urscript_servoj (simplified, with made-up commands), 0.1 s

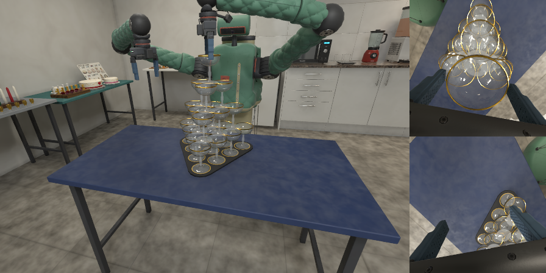R joints 122 54 -104 106 -69 97 -17, 720 -300 1084, 0 0 -100, -93 38 0, 102. L joints 119 27 -92 95 -63 99 2, 720 0 1167, 0 0 -100, 93 38 0, 102. Torso joints 496. Base. Camera 1589 241 1220, -87 -27 -42, -28 96 -3
right: servoj([2.1370, 0.9423, -1.8134, 1.8465, -1.2073, 1.6894, -0.2997])
right: rq_move(18)
left: servoj([2.0793, 0.4649, -1.6004, 1.6554, -1.1061, 1.7238, 0.0378])
left: rq_move(18)
set_torso([0.496])
set_base([0.000, 0.000, 0.0000])

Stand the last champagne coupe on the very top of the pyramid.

right: servoj([2.1384, 0.9423, -1.8127, 1.8460, -1.2063, 1.6908, -0.2998])
left: servoj([2.1063, 0.4604, -1.6029, 1.6327, -1.0837, 1.7393, 0.0243])
set_torso([0.495])
